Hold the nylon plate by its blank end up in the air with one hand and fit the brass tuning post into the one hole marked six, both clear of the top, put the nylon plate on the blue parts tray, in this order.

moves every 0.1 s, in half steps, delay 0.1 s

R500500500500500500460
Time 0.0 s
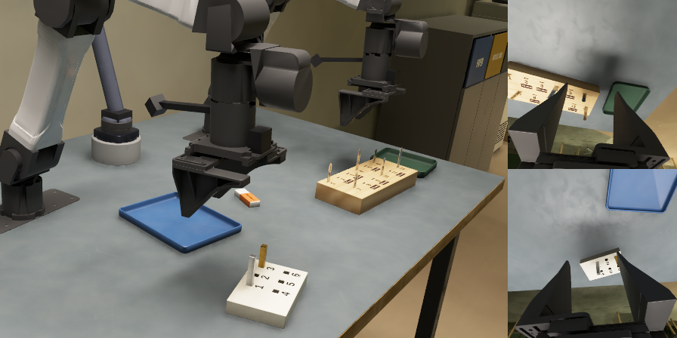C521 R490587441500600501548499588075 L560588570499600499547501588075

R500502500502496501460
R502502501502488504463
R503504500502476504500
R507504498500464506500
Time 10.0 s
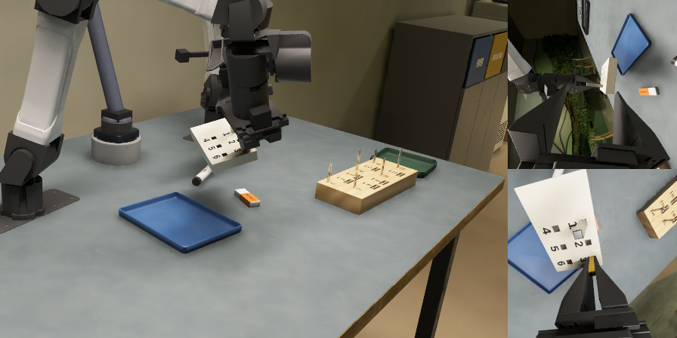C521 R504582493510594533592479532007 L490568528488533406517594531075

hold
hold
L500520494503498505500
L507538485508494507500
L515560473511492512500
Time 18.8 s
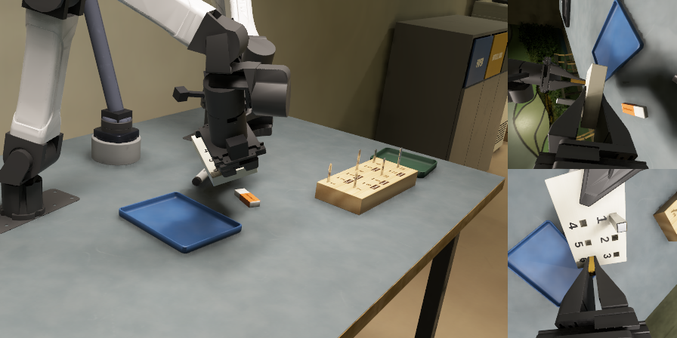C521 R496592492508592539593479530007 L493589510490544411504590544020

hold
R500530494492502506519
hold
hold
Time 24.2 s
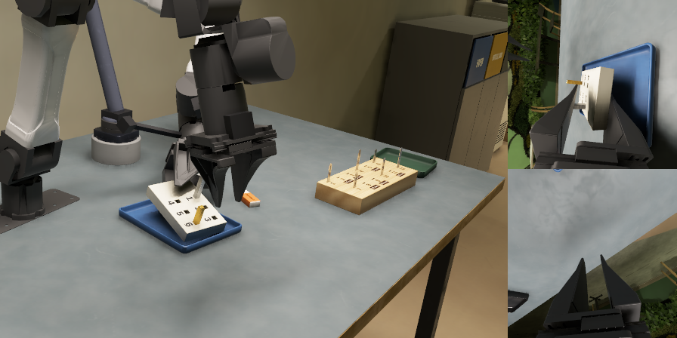C521 R500583435520597487590487543026 L479604484514552416464582545046

L479498509518504489500
L480496512517500496500
L480496520516498500500
L481502531511498502500
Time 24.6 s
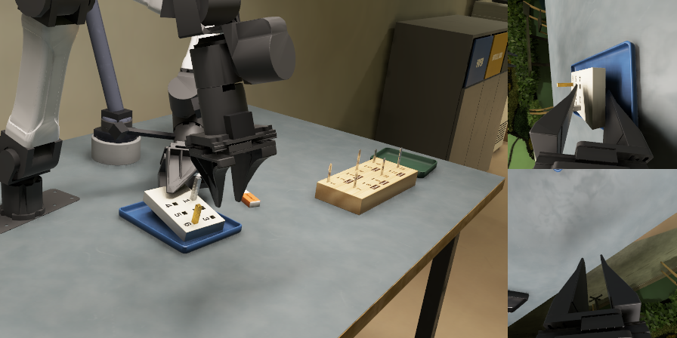C521 R500583435520597487590487543026 L476609487514561422469577555046

L482498537509496502500
L482498540
L480476536
L479440521499496502500
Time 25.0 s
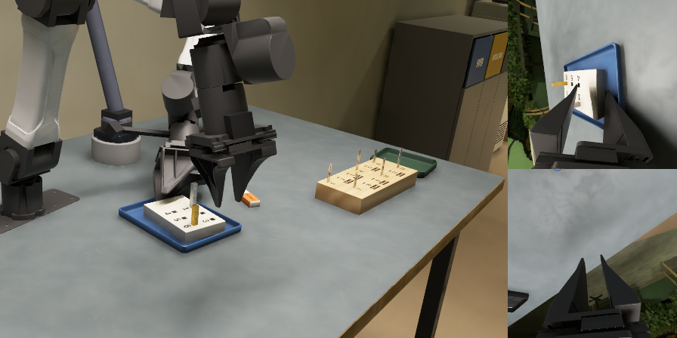C521 R500583435520597487590487543026 L473609491513564424468575558046

L481402513494496500500
L481374513
L484368513
L487380510
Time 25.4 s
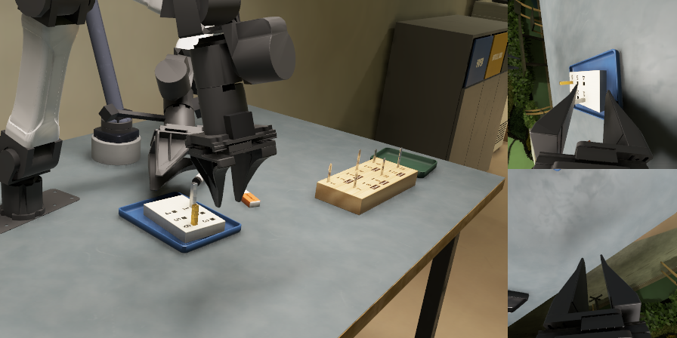C521 R500583435520597487590487543026 L471597493513562423468576556046

L492410512
hold
hold
hold
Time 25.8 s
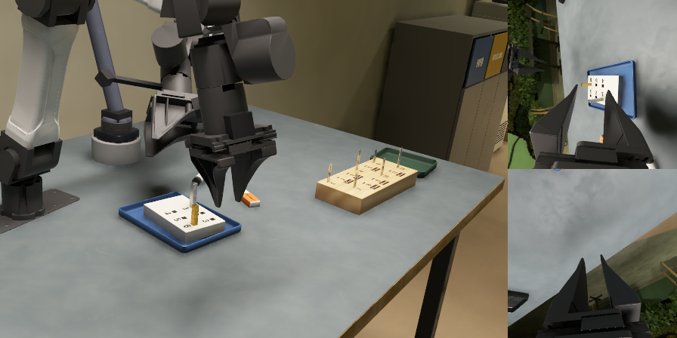C521 R500583435520597487590487543026 L470587494513561422467577555046

hold
hold
hold
hold
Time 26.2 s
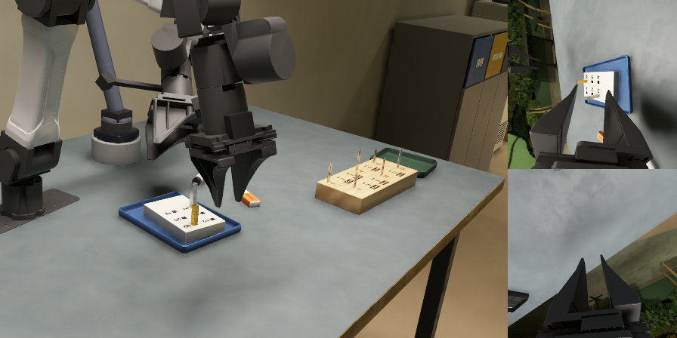C521 R500583435520597487590487542026 L470589495514563424468576557046

hold
hold
hold
hold
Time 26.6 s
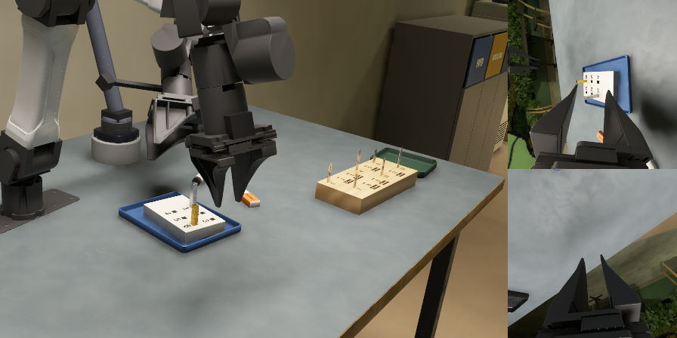C521 R500583435520597487590487542026 L470589495514563424468575557046

hold
hold
hold
hold
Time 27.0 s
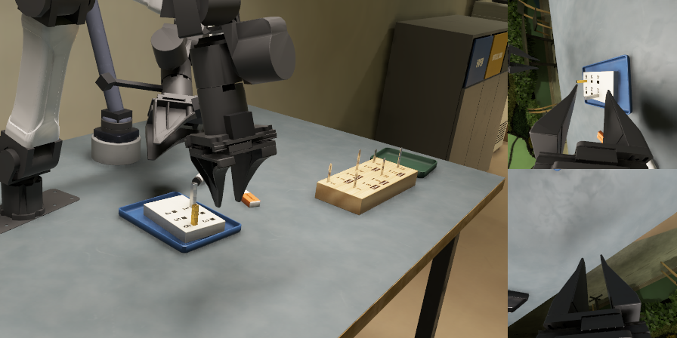C521 R500583435520597487590487542026 L470589495514563424468575557046

done
